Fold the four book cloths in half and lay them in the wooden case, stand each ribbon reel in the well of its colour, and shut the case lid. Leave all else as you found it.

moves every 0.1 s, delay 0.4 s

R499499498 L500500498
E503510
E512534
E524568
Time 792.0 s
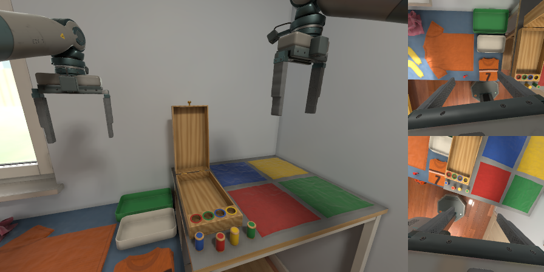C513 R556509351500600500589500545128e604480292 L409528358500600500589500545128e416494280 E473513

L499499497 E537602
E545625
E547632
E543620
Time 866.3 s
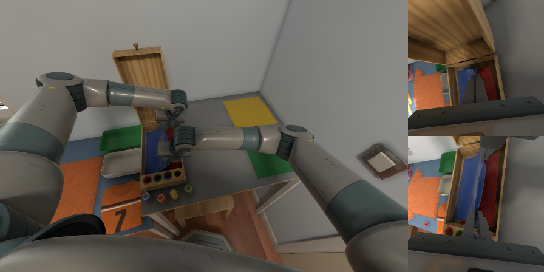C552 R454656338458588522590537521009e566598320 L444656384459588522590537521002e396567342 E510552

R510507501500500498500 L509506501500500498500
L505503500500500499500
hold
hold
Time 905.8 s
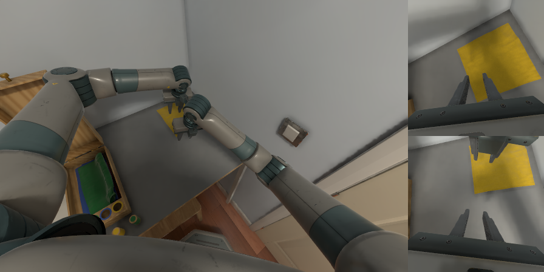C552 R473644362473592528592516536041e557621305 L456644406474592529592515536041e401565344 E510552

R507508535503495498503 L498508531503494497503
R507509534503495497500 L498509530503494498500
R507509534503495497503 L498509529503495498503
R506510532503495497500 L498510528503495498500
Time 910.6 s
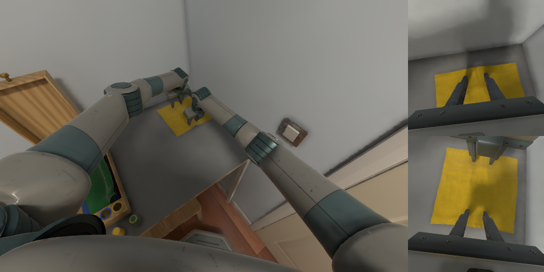C552 R479666406478592532582500557041e546604316 L451666444478592532582500558049e433579348 E510552

R501501498500500500493 L500499497501500500495
hold
hold
L500499498
hold
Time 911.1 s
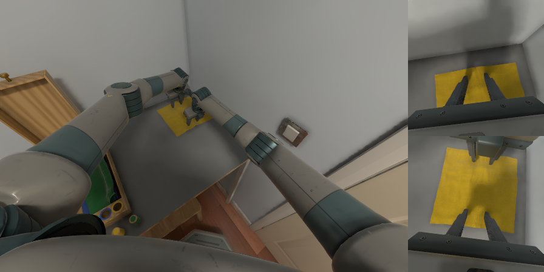C552 R479666406478592532582500557050e546604316 L451666444478592532582500558049e433579348 E510552

R502501498500500500494 L501499498500500500494
hold
R502501499500500500495 L501499498500500500494
hold
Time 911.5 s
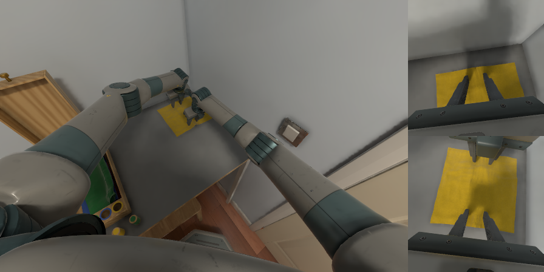C552 R479666406478592532582500558043e546604316 L451666444478592532582499558044e431579348 E510552

R502501499500500500493 L501499498500500500495
hold
R501501498500500500495 L501499498500500500493
hold
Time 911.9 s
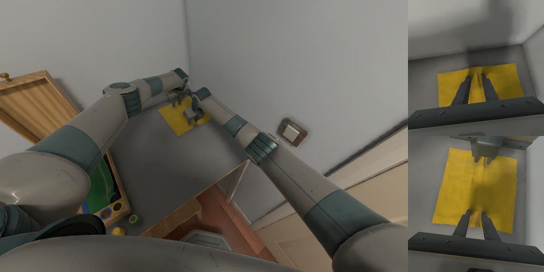C552 R479666406477592532582500558033e546604316 L451666444478592532582500558032e432579348 E510552

R501501498499500500493 L501499498500500500495
hold
R502501498500500500495 L501499498500500500494
hold
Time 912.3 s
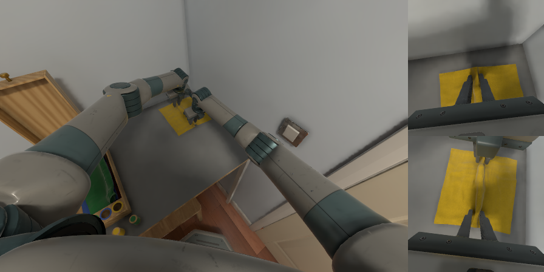C552 R479666406477592532582500558022e546604316 L451666444478592532582500558021e432579348 E510552

R502501498500500499495 L501499498500500500496
hold
hold
hold
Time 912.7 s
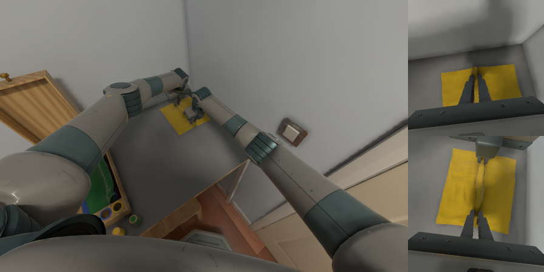C552 R479666406477592532582500558012e546604316 L451666444478592532582500558011e432579348 E510552

hold
L500499498500500500495
hold
hold
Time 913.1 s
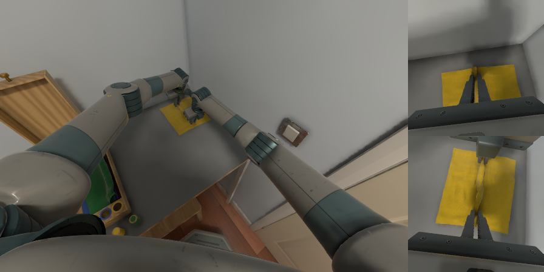C552 R479666406478592532582500558010e546604316 L451666444478592532582500558010e432579348 E510552

hold
hold
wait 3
R502495498 L500493498
R501488498 L500486498
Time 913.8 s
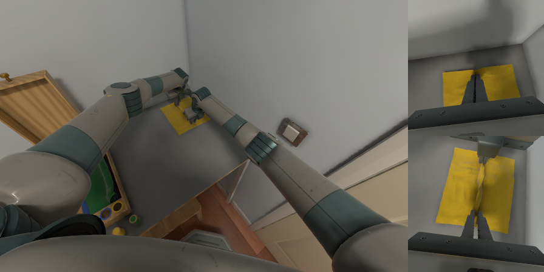C552 R479666406478592532582500558010e546604317 L451666444478592532582500558003e432579348 E510552

R501481498500501500495 L500479498500501500500
R500476497500501501500 L500475497
R500473496 L501472496
R500471495e504489507 L500471496
R499469495e504486508 L500469496
R499469495 L500469495
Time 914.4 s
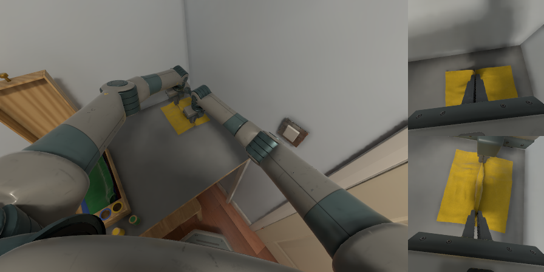C552 R479663406478592532582500557008e546603316 L451662444478592532582500558003e430577348 E510552

R499468494499500500500 L499467494
R498467493 L498466493
R497464490 L497465490
R496463487 L495462487
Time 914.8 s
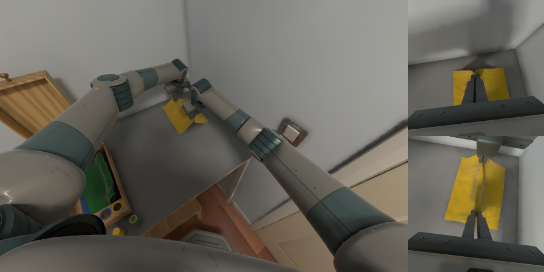C552 R479654405478592532582500557008e549601318 L451654443478592532582500557003e426573349 E510552

R495462483 L494462483
R494462480 L493462479
R492465476 L492466476
R492471474 L491470473
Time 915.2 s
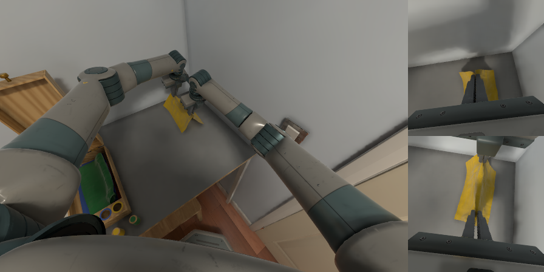C552 R478644403478592532582500557008e550598320 L450644442478592532582500557003e420567349 E510552

R491478472 L490477472
R491484471 L490483470
R491488469500499500500 L491488470
R491490468 L491490468
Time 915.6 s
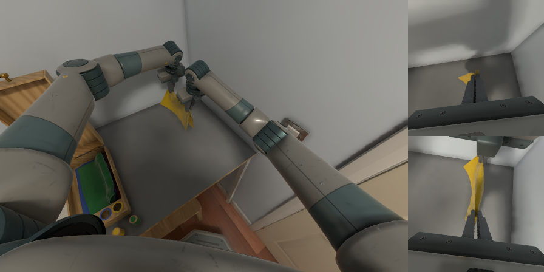C552 R475633397478592532582500557008e551596321 L448633436478592532582500557003e411561348 E510552

R491491467 L491492466
R491492466 L490492465
R491493464 L490493464500499500500
R490493463e498506497 L491494463
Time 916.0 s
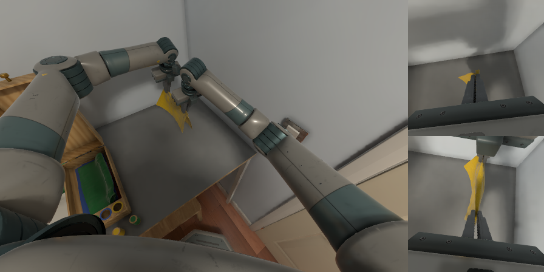C552 R472628389478592532582500557008e551597321 L445628427478592532582500557003e401558345 E510552

R491494463e502501500 L491495463
R491495463e505497502 L491495463
R492496463e505496502 L491496463
R491496463e504495503 L491496463
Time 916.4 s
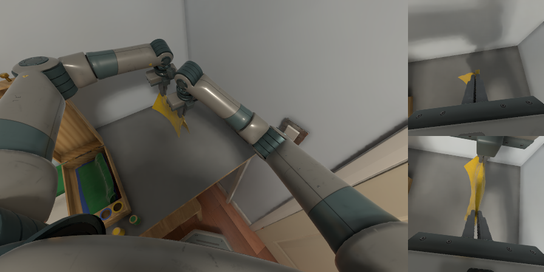C552 R469626379478592532582500557008e551600319 L442625417478592532582500557003e392557341 E510552

R491496464499499500500e505491505 L491497464
R492497465e506488507 L492498465
R493498467e506486507 L493498468
R494499469e504489505 L493498469
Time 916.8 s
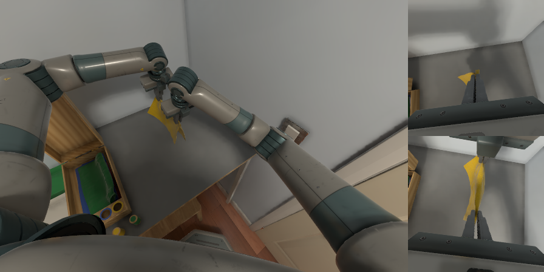C552 R466624368478592532582500557008e553600319 L439624406478592532582499558003e384556337 E510552

R494499471e503489505 L494498472
R495499474e503487506 L494499474
R496498481e502490505 L497499482
R499499489e502492504 L498499489
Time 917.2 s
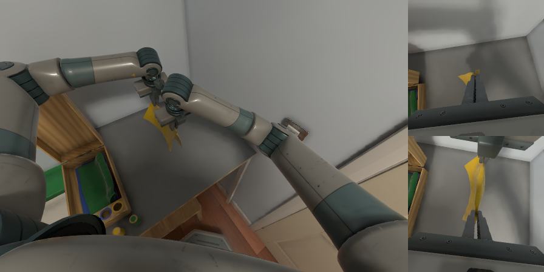C552 R464624357478592532582500558008e554597321 L436624396478592532582499558003e378556333 E510552

R500499495
hold
hold
hold
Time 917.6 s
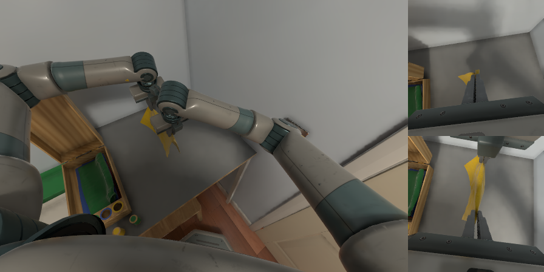C552 R462624350478592532582500558008e555593323 L434624389478592532582500558003e374556330 E510552

hold
L501499499
hold
hold
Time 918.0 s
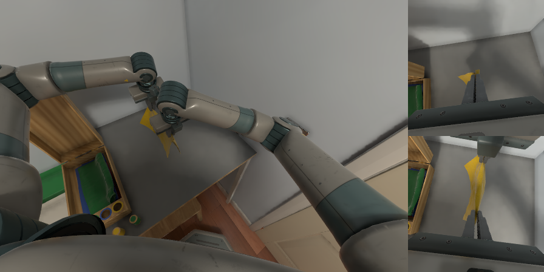C552 R462624350478592531582500558008e555592323 L434624388478592532582500558003e373556329 E510552

hold
hold
hold
hold
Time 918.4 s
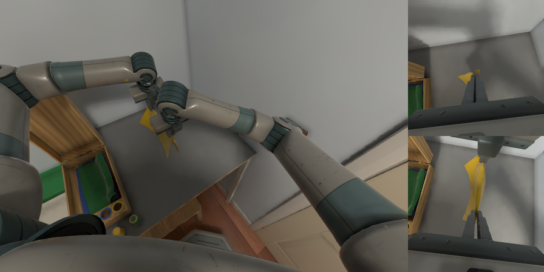C552 R462624350478592531582500558008e556592323 L434624388478592532582500558003e373556330 E510552

L501498499
R502499499 L503498500 B500500501
R505499500 L505498501 B499501502
R508499501500501500500 L509499502501501500500 B498502504
R511499502 L512499504 B498503506
R513499503500502500500 L516499505501502500500 B497503508
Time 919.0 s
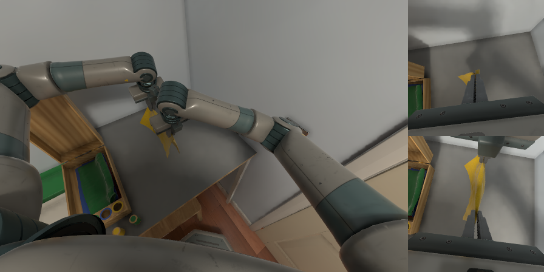C552 R462624350478592531582500558008e555592323 L434624388478592532582500558003e373556330 E510552

R517499505500503500500 L520499507500502500500 B496504510
R522499506500503500500 L525499509500503500500 B495504512
R525498506500504500500 L529498509500504500500 B495505514
R528498507500504500500 L533498511500504500500 B495506516
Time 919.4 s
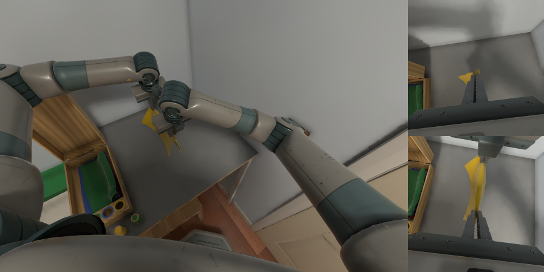C552 R464624351478592531582500557008e557593323 L437624390478592532582499557003e375556331 E510552

R531499508500504500500 L537498512500504500500 B494507517
R532499509500504500500 L539499513501505500500 B493507518
R536500509500505500500 L543499513501505500500 B493507520
R538499508500505500500 L546498513501506500500 B493508521
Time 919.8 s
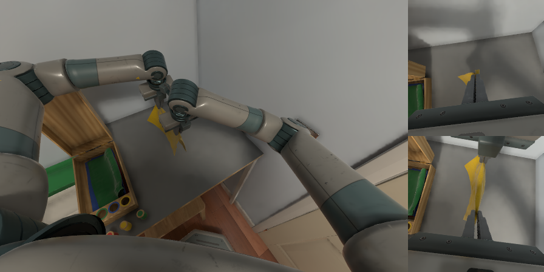C552 R470624353479592532584500554008e562593322 L444624393479592533584500554003e381556335 E510552

R541499508500506500500 L549498513500506500500 B492508522
R543499509500506500500 L552499514500506500500 B491509523
R545499508500506500500 L554499513501506500500 B491509524
R546499507500506499500 L556498513501506500500 B491509525
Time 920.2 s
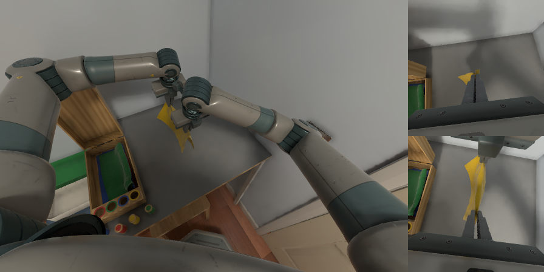C552 R480624356480592533586500550008e571594321 L456624397481592534586500550003e391557341 E510552

R547499508500507499500 L557499512501507500500 B491509525
R549499507500507499500 L559499512501507500500 B491510525
R550499506500507500500 L559499510501507500500 B491510525
R550499505500507500500 L559499510500507500500 B490510526
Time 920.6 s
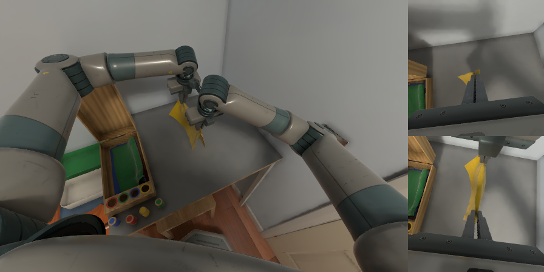C552 R493624359482592534589500545008e581594319 L472624402483592535589500545003e404557347 E510552

R549499504500507500500 L559498508500507499500 B490510526
R549499503500507500500 L560498507500507499500 B490510526
R548498502500506500500e537496483 L559498506501507499500 B491509525
R547499502500506500500e537495482 L558499505501506500500 B491509525
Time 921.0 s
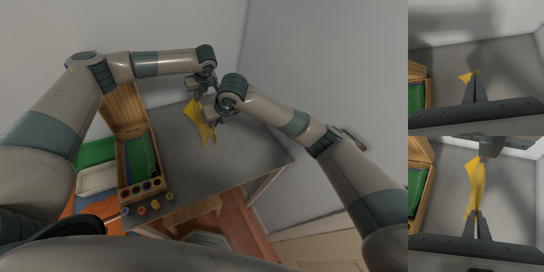C552 R507624362485592536592500538008e592594315 L489624406485592536592500538003e420557351 E510552

R547499501500506500500 L557499504501506500500 B491509524
R545499501500506500500 L555499503501506500500 B491509523
R543498499500506500500 L551498502501506500500 B492508522
R540499498500506500500 L549498501501506500500 B493508521
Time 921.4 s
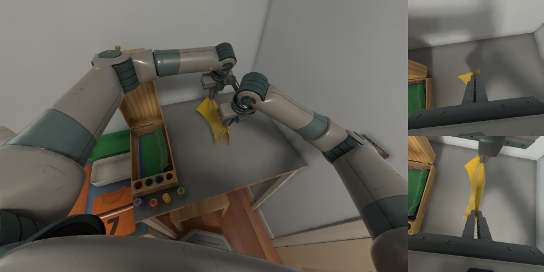C552 R524624364488592537595500531008e605594310 L510624409489592537595500530003e439557352 E510552

R538499498500506500500 L547498500501506499500 B493508520
R536500498500505500500 L544499500500505499500 B493507519
R533499498500504499500 L540499499500505499500 B493506518
R530499497500504499500 L536498498501504500500 B494506516
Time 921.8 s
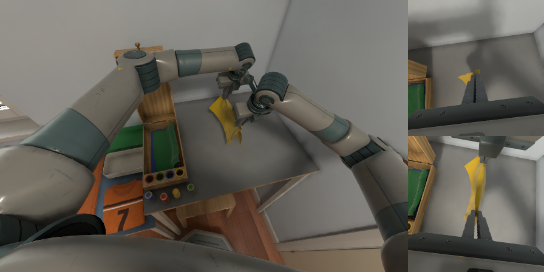C552 R536624364490592538597500525008e613593304 L525624410490592538597500525003e452557352 E510552

R527498497500504500500 L533498498501504500500 B495506514
R523499497500504500500 L528499498501503500500 B496505512
R520499498 L524499499501503500500 B497503510
R516500498500502500500 L520499498 B497503508
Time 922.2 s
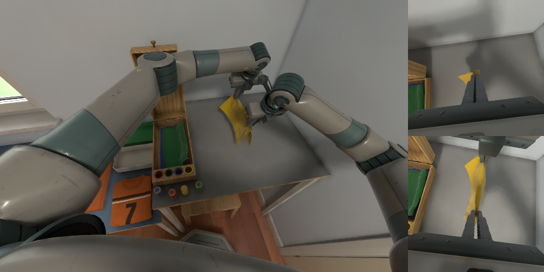C552 R548624364492592538598500520008e621592299 L538624410493592538598500520003e465557349 E510552

R513499498500502500500 L516499498501502500500 B498502506
R509499497 L510499498 B498502505
L506498498500501499500
L502499499
